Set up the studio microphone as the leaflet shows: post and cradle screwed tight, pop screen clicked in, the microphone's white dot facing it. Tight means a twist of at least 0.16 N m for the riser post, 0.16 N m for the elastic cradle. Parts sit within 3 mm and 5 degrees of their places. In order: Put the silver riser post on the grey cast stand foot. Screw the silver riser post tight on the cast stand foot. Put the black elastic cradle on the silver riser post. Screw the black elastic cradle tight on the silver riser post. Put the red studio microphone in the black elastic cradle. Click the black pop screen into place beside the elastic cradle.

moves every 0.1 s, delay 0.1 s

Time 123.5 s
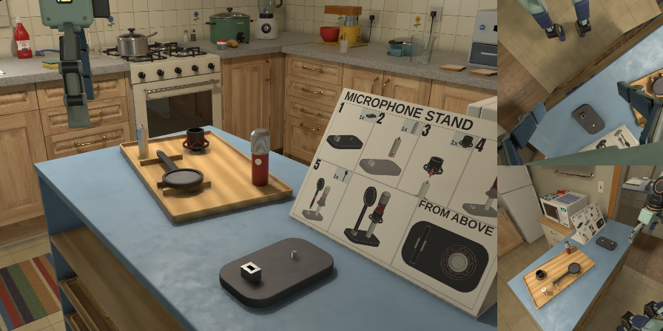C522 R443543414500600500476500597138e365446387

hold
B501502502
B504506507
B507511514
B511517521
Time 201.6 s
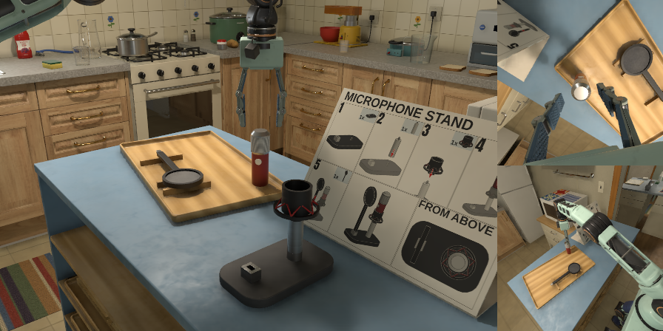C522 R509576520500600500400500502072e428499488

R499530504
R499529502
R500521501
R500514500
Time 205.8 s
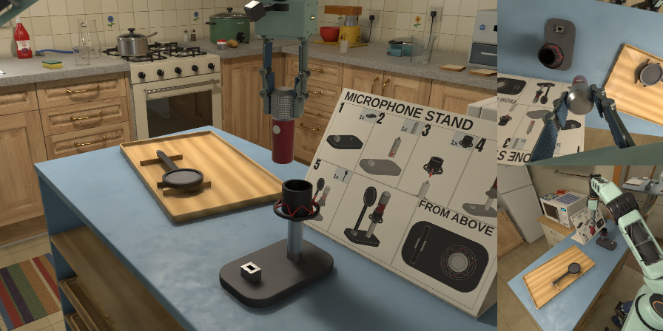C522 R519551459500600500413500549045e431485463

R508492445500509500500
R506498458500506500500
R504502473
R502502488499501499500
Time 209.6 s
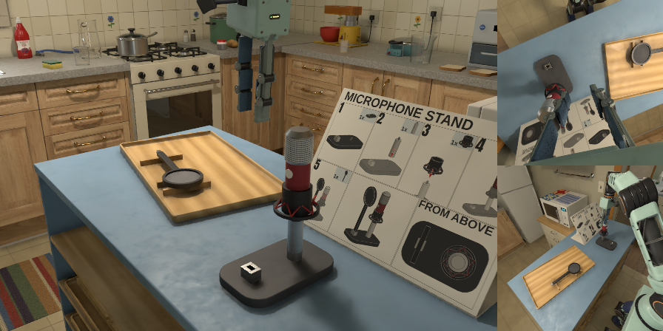C522 R502549450495599512454487588044e422474460

R463522553506529511500e481490523
R465523553506529511500e484494523
R467524554506529512500
R469525553505530514500
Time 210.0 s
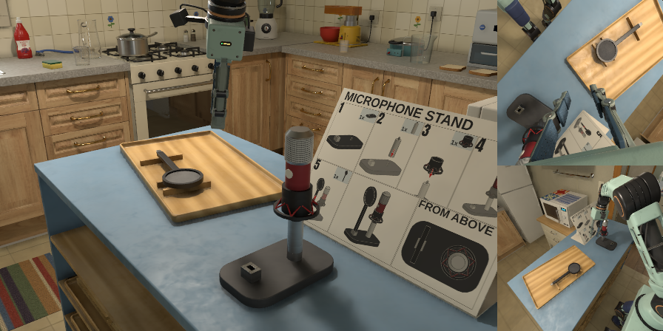C522 R486559473488596525499474597044e413468470

R470526552504530515500
R470528554504529516500
R471528553504527516500e495507520
R472529552503526516500e496509521
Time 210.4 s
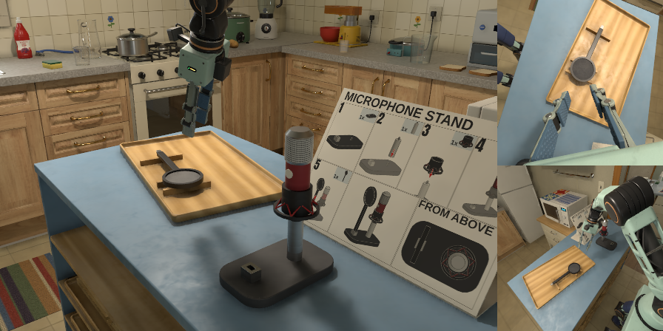C522 R473571496481590538546474585044e409468477

R473531552503525516500e498511521
R473532551502523516500
R475533549501521515500
R477533546501518513500
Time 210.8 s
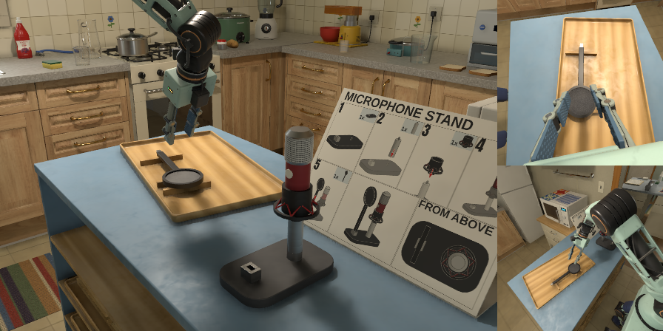C522 R461585519475584549578488561044e408473487

R479533541501515511500
R484528529501510507500
R490520517501505504500
R496509507
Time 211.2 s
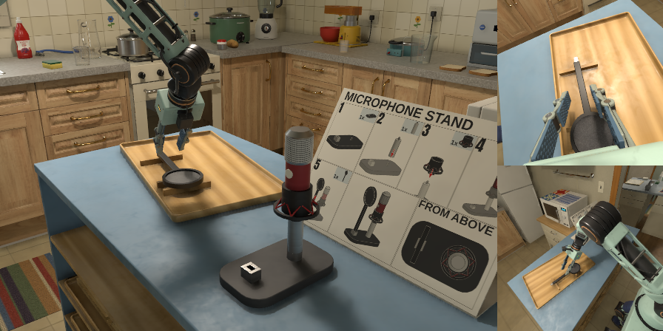C522 R453598535473579554589500545044e409480494

R499503502
hold
hold
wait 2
R501510502e502509506
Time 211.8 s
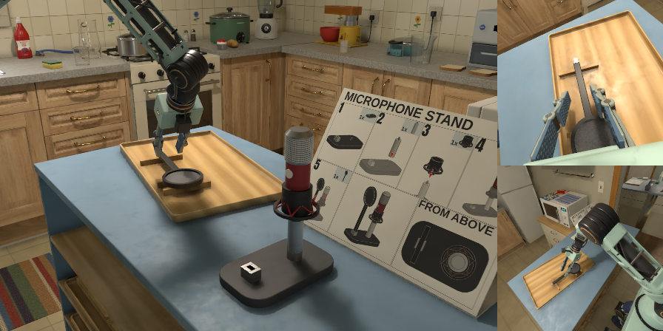C522 R452599536473579555590500544044e410482495

R502519505
R501524505
R500522501
R500518500
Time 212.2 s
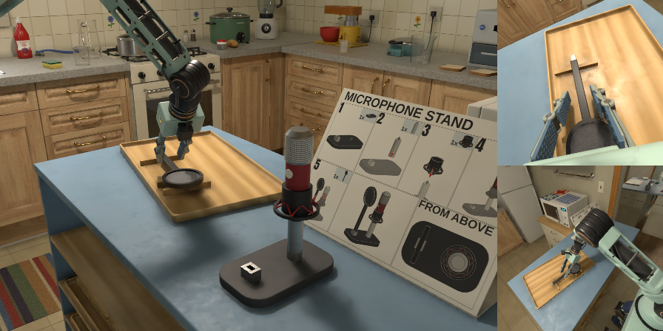C522 R453606537473579555590500545044e412487498

R500513500
R500507500500500500500
hold
hold
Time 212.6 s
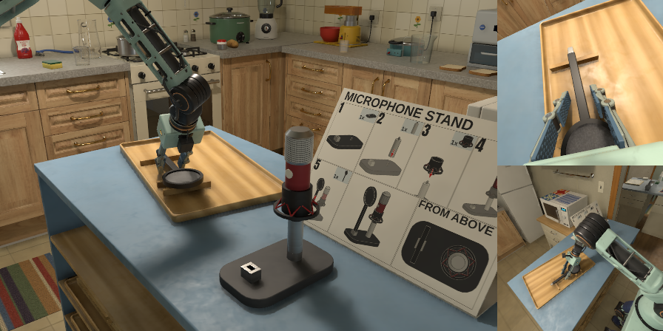C522 R453612537473579555590500545044e415491498

R500499500500500500460
R500500500500500500460
R500500500500500500460
R500500500500500500465
